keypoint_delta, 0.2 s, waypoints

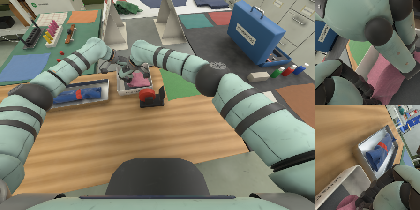R -153 465 424, -1 97 23, -98 3 -20, 0, tips 11 32 104, 17 35 103, 4 40 104. L -155 471 502, -1 97 23, -98 4 -21, 0, tips 13 -28 105, 17 -40 105, 4 -39 106. Base. Head 0 52. Camera 1351, 0 86 51, 100 0 0

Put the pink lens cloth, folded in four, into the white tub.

R493514497495498503495498503t505524489i498488493m501493496 L493512497495499502495500502t503473488i499516492m500510494 B500500500
